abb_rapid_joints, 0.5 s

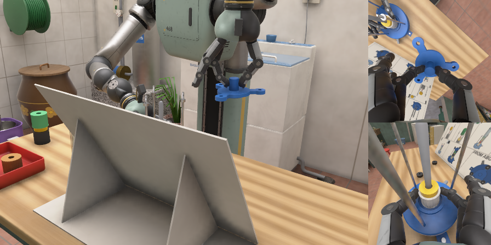R joints 44 9 -70 92 -32 -10 136, 446 292 66, 6 94 -35, 100 -6 1, 38, tips 0 -29 145, 23 77 145, 0 27 146, -23 87 141. L joints 0 133 -3 112 -69 38 70, 396 493 259, -1 0 -100, -68 73 1, 15, tips 0 18 144, 23 -77 145, 0 -15 146, -23 -81 144. Torso joints 647. Camera 969 977 438, -62 -70 -35, -75 66 2
T_ROB_R: MoveAbsJ [44.4,9.1,-69.6,92.3,-32.1,-10.1,135.6], vmax, fine, tool0;
T_ROB_R: g_MoveTo 38.4;
T_ROB_R: Set_thumb [0.0,-29.3,144.5];
T_ROB_R: Set_index [23.0,77.3,145.1];
T_ROB_R: Set_middle [0.0,26.8,146.3];
T_ROB_R: Set_ring [-23.0,87.2,141.1];
T_ROB_L: MoveAbsJ [-0.2,132.6,-2.8,111.5,-69.3,38.0,70.3], vmax, fine, tool0;
T_ROB_L: g_MoveTo 15.3;
T_ROB_L: Set_thumb [0.0,17.9,144.0];
T_ROB_L: Set_index [23.0,-77.5,144.8];
T_ROB_L: Set_middle [0.0,-15.1,146.2];
T_ROB_L: Set_ring [-23.0,-80.6,144.5];
Set_torso [647.1];

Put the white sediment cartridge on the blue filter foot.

T_ROB_R: MoveAbsJ [44.8,9.0,-69.5,91.6,-32.9,-8.8,135.5], vmax, fine, tool0;
T_ROB_R: g_MoveTo 43.9;
T_ROB_R: Set_thumb [0.0,-32.8,144.6];
T_ROB_R: Set_index [23.0,77.1,145.2];
T_ROB_R: Set_middle [0.0,30.3,146.5];
T_ROB_R: Set_ring [-23.0,87.5,141.0];
T_ROB_L: MoveAbsJ [-0.2,132.6,-2.8,111.5,-69.4,38.1,70.2], vmax, fine, tool0;
T_ROB_L: g_MoveTo 0.7;
T_ROB_L: Set_thumb [0.0,0.6,136.8];
T_ROB_L: Set_index [23.0,-77.6,144.7];
T_ROB_L: Set_middle [0.0,15.6,129.3];
T_ROB_L: Set_ring [-23.0,-80.5,144.5];
